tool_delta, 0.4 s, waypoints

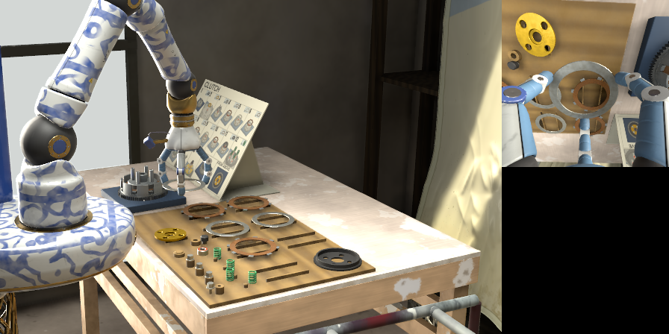R -164 598 1866, 1 100 0, 1 0 100, 102, tips 0 -61 147, 50 28 146, -51 28 147. Base. Camera 708, 0 29 96, 100 -1 0

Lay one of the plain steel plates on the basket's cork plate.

R590620483499500500485t500503501i496497500m504498500 B500500500
